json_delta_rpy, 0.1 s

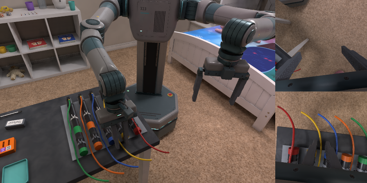R 836 -54 747, 13 10 -99, 55 -83 -1, 26. L 687 276 883, 0 0 -100, 0 100 0, 128. Camera 1230 51 1325, -77 -9 -63, -13 99 1

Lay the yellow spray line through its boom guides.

{"right": {"position": {"x": 0.2, "y": -0.4, "z": -0.4}}}
